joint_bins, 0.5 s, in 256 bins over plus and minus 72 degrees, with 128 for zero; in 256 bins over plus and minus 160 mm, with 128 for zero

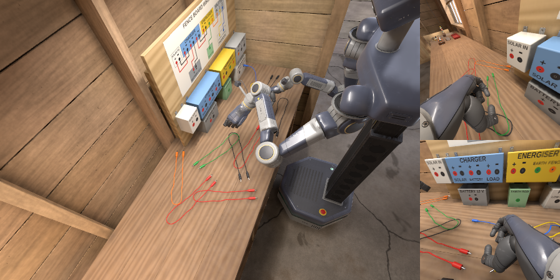R joints -75 -3 61 114 18 -63 36, 451 -31 89, 9 63 -77, 99 -14 0, 11, tips 18 29 106, 18 65 108, 6 44 74, -10 40 66, -21 39 60. L joints 35 67 -80 100 22 -109 129, 555 201 179, 41 -12 -90, -29 -96 0, 11, tips 17 -29 106, 18 -66 108, 6 -44 74, -10 -40 66, -21 -39 60. Torso joints 635. Base. Camera 201 833 1047, 37 -46 -81, -88 -44 -16

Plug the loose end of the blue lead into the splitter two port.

159 182 113 87 93 122 93 29 128 128 128 128 128 128 128 128 128 128 128 128 128 128 128 128 128 128 128 128 128 128 30 128 128 128 128 128 128 128 128 128 128 128 128 128 128 128 127 128 128 128
